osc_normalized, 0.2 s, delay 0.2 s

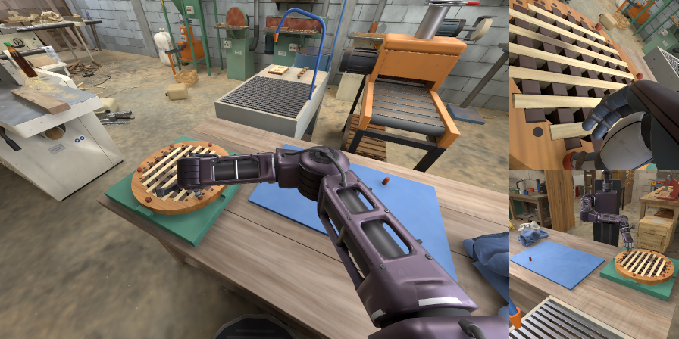R 493 187 89, 4 3 -100, 94 34 5, 22, tips 13 22 105, 20 56 105, 5 56 105, -8 34 55, -18 33 49. Base. Camera 133 1 536, 71 1 -70, 2 -100 0

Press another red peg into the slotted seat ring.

[-0.007, 0.003, 0.025, 0.003, 0.005, 0.001, 0.48, 0.001, 0.006, -0.007, 0.000, 0.000, 0.000, 0.000, 0.000, 0.000, 0.000, 0.000, 0.000, 0.000, 0.000, 0.000, 0.000, 0.000, 0.000]
